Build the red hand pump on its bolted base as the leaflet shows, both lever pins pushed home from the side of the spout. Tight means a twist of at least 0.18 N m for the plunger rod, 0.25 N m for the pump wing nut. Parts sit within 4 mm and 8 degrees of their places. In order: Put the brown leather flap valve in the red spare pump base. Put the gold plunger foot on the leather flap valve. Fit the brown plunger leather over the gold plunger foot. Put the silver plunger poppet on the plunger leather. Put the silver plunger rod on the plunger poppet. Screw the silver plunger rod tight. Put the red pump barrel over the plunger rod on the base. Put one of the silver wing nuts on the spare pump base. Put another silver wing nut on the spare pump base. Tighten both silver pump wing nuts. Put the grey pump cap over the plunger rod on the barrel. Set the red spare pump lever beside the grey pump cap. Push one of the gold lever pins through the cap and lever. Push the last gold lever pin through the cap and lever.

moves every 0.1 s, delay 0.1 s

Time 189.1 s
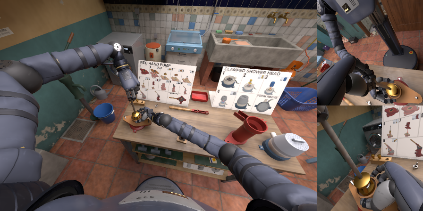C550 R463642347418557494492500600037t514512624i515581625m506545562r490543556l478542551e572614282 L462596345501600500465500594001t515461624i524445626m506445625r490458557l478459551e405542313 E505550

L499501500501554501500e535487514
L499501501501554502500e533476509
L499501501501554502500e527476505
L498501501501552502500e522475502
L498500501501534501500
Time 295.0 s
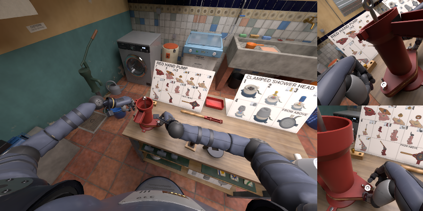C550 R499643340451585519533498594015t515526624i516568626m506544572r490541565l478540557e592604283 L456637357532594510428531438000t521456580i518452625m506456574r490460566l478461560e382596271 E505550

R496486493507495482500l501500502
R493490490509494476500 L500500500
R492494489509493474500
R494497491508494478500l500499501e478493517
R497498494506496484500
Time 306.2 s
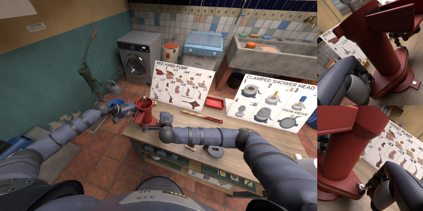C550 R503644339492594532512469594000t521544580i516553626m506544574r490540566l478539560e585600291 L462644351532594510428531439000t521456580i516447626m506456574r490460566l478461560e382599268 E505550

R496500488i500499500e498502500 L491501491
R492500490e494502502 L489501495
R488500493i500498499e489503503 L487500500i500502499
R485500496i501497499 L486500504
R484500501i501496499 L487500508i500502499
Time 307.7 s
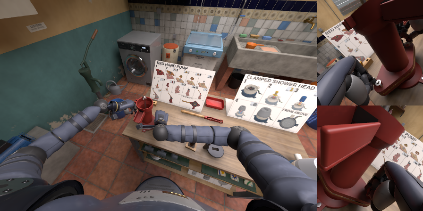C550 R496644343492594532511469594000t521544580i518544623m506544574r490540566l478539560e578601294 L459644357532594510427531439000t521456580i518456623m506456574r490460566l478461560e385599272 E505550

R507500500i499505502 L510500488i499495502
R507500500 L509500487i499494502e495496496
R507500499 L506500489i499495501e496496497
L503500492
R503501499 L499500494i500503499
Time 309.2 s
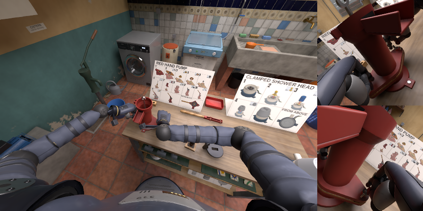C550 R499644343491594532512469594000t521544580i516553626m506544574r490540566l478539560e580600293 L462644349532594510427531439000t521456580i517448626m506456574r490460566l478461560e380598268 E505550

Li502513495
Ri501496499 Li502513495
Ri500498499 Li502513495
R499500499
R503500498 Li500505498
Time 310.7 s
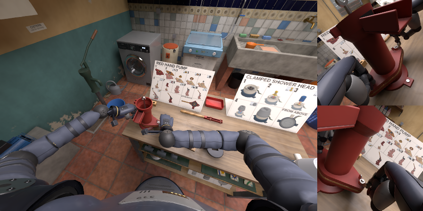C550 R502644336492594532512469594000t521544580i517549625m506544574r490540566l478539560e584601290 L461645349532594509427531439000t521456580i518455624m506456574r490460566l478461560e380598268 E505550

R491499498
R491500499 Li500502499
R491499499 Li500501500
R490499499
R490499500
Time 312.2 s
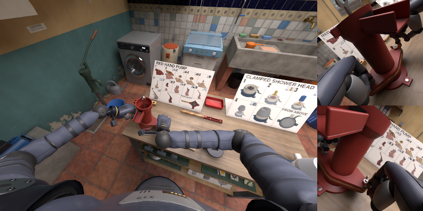C550 R499644335492594532512469594000t521544580i517547624m506544574r490540566l478539560e580602291 L460645348532594509427531439000t521456580i517449626m506456574r490460566l478461560e379597267 E505550

Ri502491496 L481498509i499502499
Ri502491496 L480498515i499502499
Ri501492496 L478498520i499505499
R490500500i501490495 L477498523i499506498
Ri501493497 L477498525i499507498
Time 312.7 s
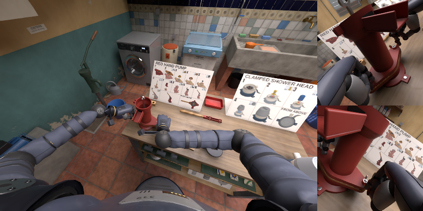C549 R498644336491594532512469594000t521544580i518542622m506544574r490540566l478539560e579602293 L457645349533594507426530440000t521456580i518442627m506456574r490460566l478461560e378597268 E505550

Ri500498499 L480497523
Ri500501500 L489498510i501516496
Ri500502501 L498499503i501512496
Ri499503502 L503499503i501510497
Ri499502501 L503500504i501508497
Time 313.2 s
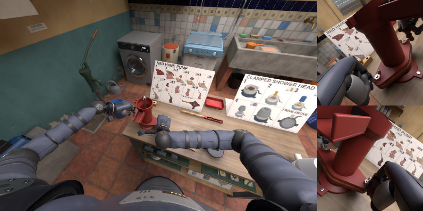C549 R499644335492594532512469594000t521544580i519539621m506544574r490540566l478539560e580602292 L455644355531594510427531439000t521456580i517450625m506456574r490460566l478461560e381597270 E505550

R495500502 L502501504i501508497
R496500502 L501500502i501508497
Ri499503501 L500500501i501508497
Ri499504502 Li501505498
hold
hold
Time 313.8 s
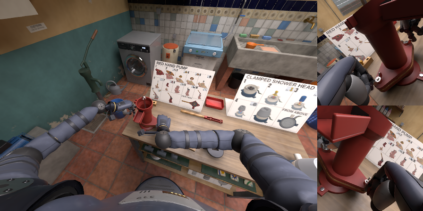C550 R499644335492594532512469594000t521544580i519539620m506544574r490540566l478539560e580602292 L456644356532594510427531439000t521456580i518457623m506456574r490460566l478461560e382598271 E505550

L503500503i500504498
Ri499504502 L507500505i500503499
Ri499504502 L508500503
Ri499505502 L508501499i500499501
R496500502 L508501496i500498501
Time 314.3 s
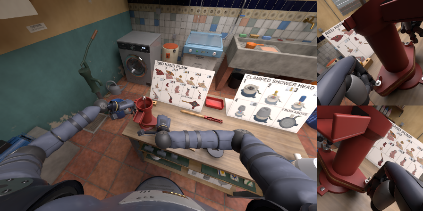C549 R499644335492594532512469594000t521544580i519539621m506544574r490540566l478539560e580602292 L459644357532594510427531439000t521457581i518457623m506456574r490460566l478461560e384599272 E505550

Ri499506502 L507500494i499497501
L505500492i499495502
L503500491i499497501
L502501491
L502501493
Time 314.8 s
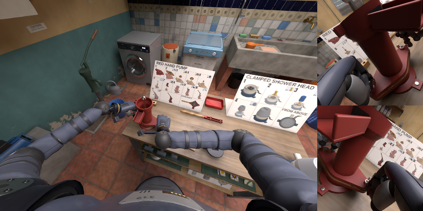C549 R498644335492594532512469594000t521544580i519540621m506544574r490540566l478539560e580602292 L462644354531594511427531439000t521456580i517450625m506456574r490460566l478461560e383599271 E505550

L500501494i500502499
Ri499505502 L496501496i500503499
Ri499504502 L494501497
L494500497i501506498
L495500498i501504499
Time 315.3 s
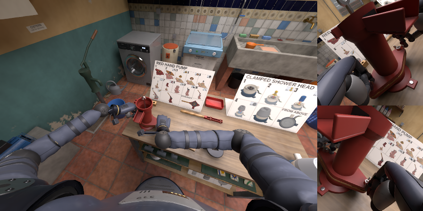C549 R498644335492594532512469594000t521544580i519540621m506544574r490540566l478539560e580602292 L461644351532594510427531439000t521456580i517449625m506456574r490460566l478461560e381598269 E505550

Ri499503502 L496500499i501505498
L497500499i501505498
Ri499503501
L497500500i501507498
Ri499504501
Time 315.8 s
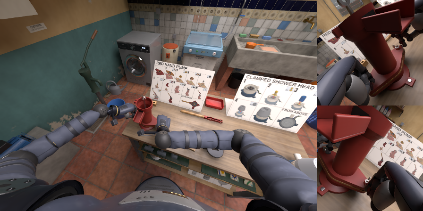C550 R498644335492594532512469594000t521544580i519539621m506544574r490540566l478539560e580602292 L461644350532594510427531439000t521456580i517451625m506456574r490460566l478461560e381598268 E505550

Ri499505502 Li501505498
Li500504499
Ri499504502
Li500503499
L495500498
Ri499503502 L491500496
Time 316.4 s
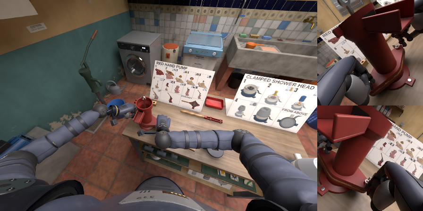C550 R498644335492594532512469594000t521544580i519539620m506544574r490540566l478539560e580602292 L460644349532594510427531439000t521456580i517452625m506456574r490460566l478461560e380597268 E505550

L489501498
L489501501
Ri499503501 L490501505
Ri499503501 L490500508
Ri499504501 L492500510
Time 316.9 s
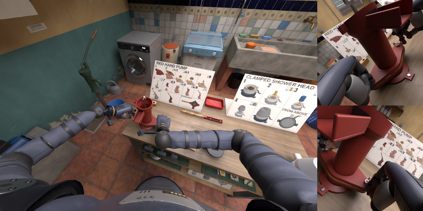C549 R498644335492594532512469594000t521544580i519540621m506544574r490540566l478539560e580602292 L456644350532594510427531439000t521456580i517454624m506456574r490460566l478461560e379596266 E505550

L493500512i500501499
L494500512i500499500
Ri499504502 L495500511i499497501
L499500508i499494502
Ri499503502 L502500507
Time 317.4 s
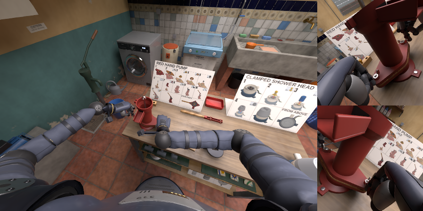C549 R499644335492594532512469594000t521544580i519540621m506544574r490540566l478539560e580602292 L454644354532594510427531439000t521456580i519460621m506456574r490460566l478461560e380597269 E505550

Ri499502501 L503501507i498492503
L504501507i498489504
L504501506
L505501506
hold
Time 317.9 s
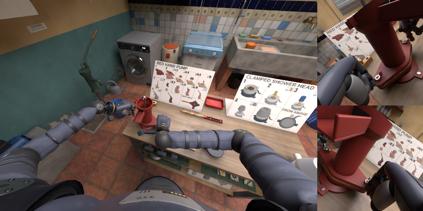C549 R499644335492594532512469594000t521544580i519540621m506544574r490540566l478539560e581602292 L455644356531594510427531439000t521456580i519462619m506456574r490460566l478461560e382598270 E505550

Li497488506
hold
hold
L504500504
Ri500502501
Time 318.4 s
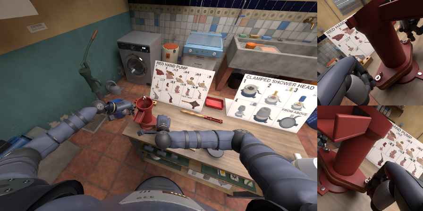C549 R499644335492594532512469594000t521544580i519540621m506544574r490540566l478539560e581602292 L455644356531594510427531439000t521456580i519463620m506456574r490460566l478461560e382598271 E505550

Ri500501501
Li497487505
Li497486506
L504500504i497485506
Ri499502501
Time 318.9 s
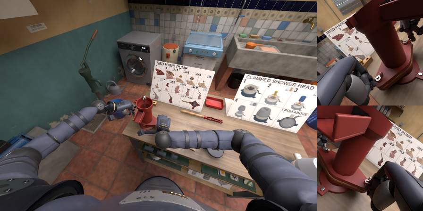C549 R499644335492594532512469594000t521544580i519540621m506544574r490540566l478539560e581602292 L455644356531594510427531439000t521456580i519463619m506456574r490460566l478461560e382598271 E505550

Ri499503501 Li497484506
hold
Ri499503501
Ri499504502
hold
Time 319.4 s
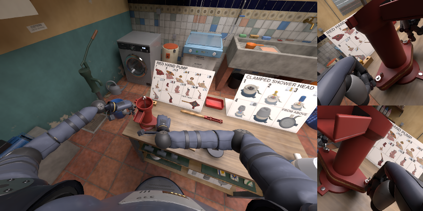C549 R499644335492594532512469594000t521544580i519540621m506544574r490540566l478539560e581602292 L456644356531594510427531439000t521456580i519463619m506456574r490460566l478461560e382598271 E505550

Ri499504502
Ri499504501
Ri499504501
Ri499506502 L504501504
hold
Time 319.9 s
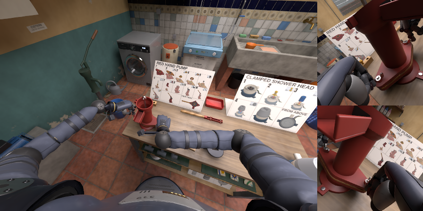C549 R499644335492594532512469594000t521544580i519541621m506544574r490540566l478539560e581602292 L456644357531594510427531439000t521456580i519463619m506456574r490460566l478461560e382598271 E505550

hold
Ri499505502
L504501504
Ri499504502
hold
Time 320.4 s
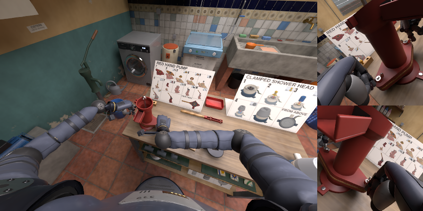C549 R499644335492594532512469594000t521544580i518541621m506544574r490540566l478539560e581602292 L456644357531594510427531439000t521456580i519463619m506456574r490460566l478461560e383598271 E505550

Ri499503501 Li497485506
Ri499503501
hold
R498500503 Li497485507
R502500503i499503501 L500500500
R506500503i499502501 L496500497
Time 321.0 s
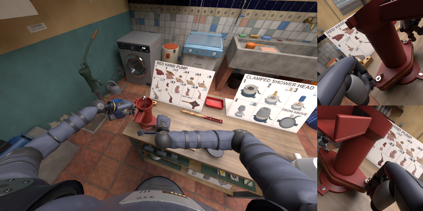C549 R499644335492594532512469594000t521544580i519541621m506544574r490540566l478539560e581602292 L456644357531594510427531439000t521456580i519463619m506456574r490460566l478461560e382598271 E505550

R512495501 L491496498i498488505
R516490498i499502501 L486491501
R519483496i499504502e519488499 L478483504i499493502
R520478494i499504502e520486500 L473478506i500501500
R516481494i499503502 L477480506i500501500
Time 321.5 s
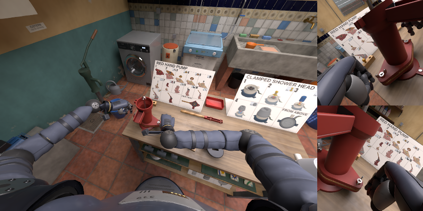C550 R505640334491594532511469594000t521544580i518544623m506544574r490540566l478539560e587600290 L449640355532594510427531439000t521456580i517449625m506456574r490460566l478461560e379595268 E505550

R511489496 L485487504i500501500
R505495499 L493494503i500503499
R502498500
L500500500
Li500502500
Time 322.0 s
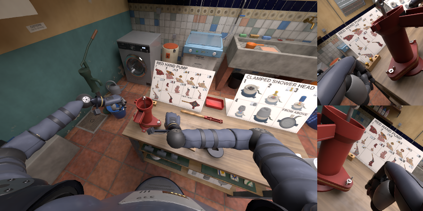C550 R510634332491594532512469594000t521544580i517546624m506544574r490540566l478539560e593596290 L442634358532594510427531439000t521456580i517452624m506456574r490460566l478461560e376591268 E505550

hold
Li500500501
hold
Lt500500508i499490503m500501504
Lt498508529i500472505m499495522
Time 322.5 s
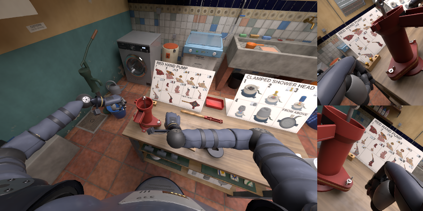C550 R510634332492594532512469594000t521544580i517546624m506544574r490540566l478539560e593596290 L442634358532594510427531439000t521456580i517453624m506456574r490460566l478461560e376591268 E505550

L500500500t496532543i503456503m499472544
Lt495551534i504454497m500448544
Lt497546515i506468496m501448527l501500500
Lt498529500i505482496m502463508
Lt499512497m501482500
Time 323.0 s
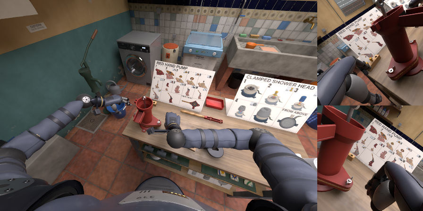C550 R510634332492594532512469594000t521544580i517546624m506544574r490540566l478539560e593596290 L442634358532594510427531439078t516501626i520403627m505411625r490460566l478461560e376591268 E505550

hold
Ri500502501
Rt500500508i499510503m500500504 Lm500499500
Rt498492529i498527505m499505523
Rt495469542i502543503m499528544
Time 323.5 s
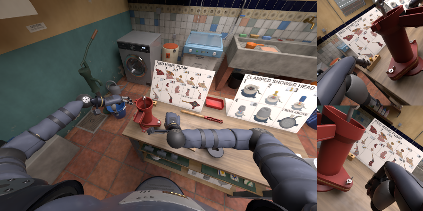C550 R510634332492594532512469594000t521544585i517552626m506544577r490540566l478539560e593596290 L442634358532594510427531439096t515512623i524395624m506394625r490460566l479461560e376591268 E505550

Rt495451534i505543499m500551544l501500500
Rt496452515i507532496m501552527
Rt499472502i504518496m501533509
Rt499488498i503508497m501518500
Rt500495499
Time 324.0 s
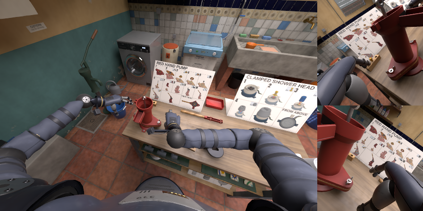C550 R510634332492594532512469594095t515491624i522604625m506599626r490540566l478539560e593596290 L442634358532594510427531439096t515512623i524395624m506393625r490460566l479461560e376591268 E505550

hold
Rm500502500
R504499500 L500496501498503499500
R509497499 L499490503495507497500
R519493499499500500500 L500478505494507497500e504494516
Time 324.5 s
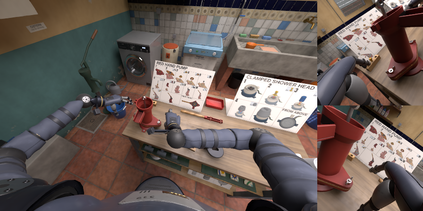C550 R511634332492594532512469594096t515487623i523601626m506607625r490540566l479539560e593596290 L442634358532594509427531439096t515512623i524395624m506393625r490460566l479461560e377591268 E505550

R531488499498500499500 L503464506496505498500e500487515
R542484498498501499500 L505452508496505498500
R548482496498501500500e543474478 L505447511493509497500
R550484496497500500500e544469473 L505448513490513495500
R551486497496500499500e542469467 L505452514488515493500
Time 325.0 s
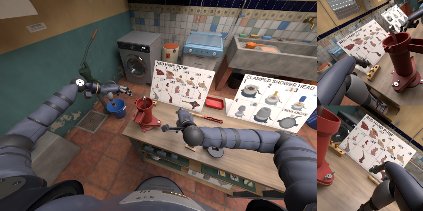C549 R531626331493595529512472595096t515488623i523601626m506607625r490540566l479539560e614584280 L443611362538592492420529448096t515512623i524395624m506393625r490460566l479461560e382585284 E505550

R551491495495501498500e538470463 L504462511489514494500
R551495492494501498500e534470460 L503474507491512495500
R551500489493501498500e530470457 L502486502494508497500
R551504488493501498500e525473455
R547511485493502498500e519477458
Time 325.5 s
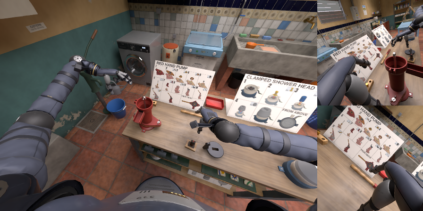C550 R558624327496598519512482598096t515488623i523601626m506607625r490540566l479539560e632569257 L445596365542585469413529460096t515512623i524395624m506393625r490460566l479461560e391580297 E505550

R543519481493502498500
R535526476493501498500
R528532471494501498500
R518530465495501499500
R507524459497501499500
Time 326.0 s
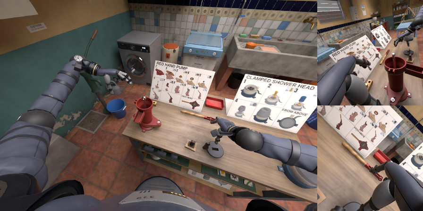C550 R578637314500600507515493599096t515488623i523601626m506607625r490540566l479539560e637562240 L445596365542585470413529460096t515512623i524395624m506393625r490460566l479461560e391580297 E505550

R500520465498500499500
R498522477 L499500500
R498521489
R499517496
R500511499
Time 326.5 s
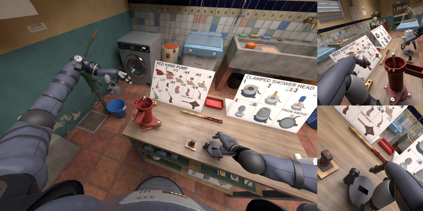C550 R579647301501600505514495599096t515488623i523601626m506607625r490540566l479539560e637563238 L445596365542585470413529460096t515512623i524395624m506393625r490460566l479461560e391580297 E505550

R500505500
hold
hold
hold
R500500500
hold
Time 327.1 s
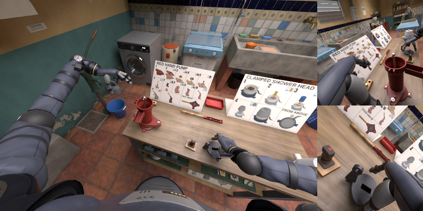C550 R578650301501600505514495599096t515488623i523601626m506607625r490540566l479539560e636564238 L445596365542585470413529460096t515512623i524395624m506393625r490460566l479461560e391580297 E505550

hold
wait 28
R500503500
R500507501
R499510501
R500511501
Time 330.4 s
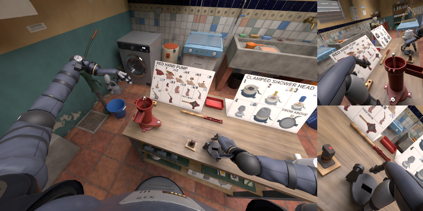C550 R578652301501600505514495599096t515488623i523601626m506607625r490540566l479539560e636566239 L445596365542585470413529460096t515512623i524395624m506393625r490460566l479461560e391580297 E505550

R500510501
R500507501t500504501i500499500m500496500
R500504500t500505502i500498500m500495500
R500502500i500499499m500495500
Rt500505501i500505499m500495500
